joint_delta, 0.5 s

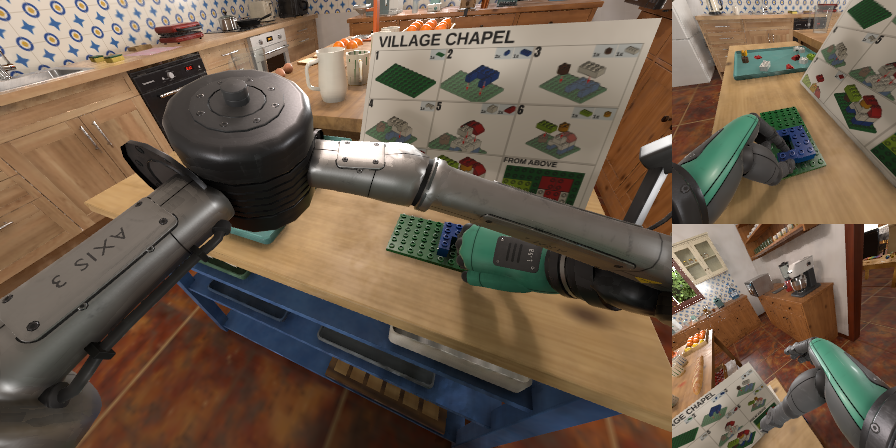R joints 43 109 32 119 -89 82 -65, 466 -318 425, 72 43 -54, 50 -86 -1, 96, tips 15 -12 123, 21 106 124, 4 106 125, -13 107 122, -28 104 102. L joints 118 -10 -102 88 -113 115 6, 514 -97 30, 57 -9 -81, -16 -99 0, 3, tips 16 -34 124, 16 -59 126, 7 -45 63, -10 -43 56, -22 -41 51. Torso joints 108. Base. Head 16 26. Camera 228 25 337, 68 25 -69, 26 -96 -9

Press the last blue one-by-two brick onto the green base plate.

R499501500499500499500500 L498504497503498496500497t502483494i503517494m500500501r500500500l500500500 B500500500 E499500
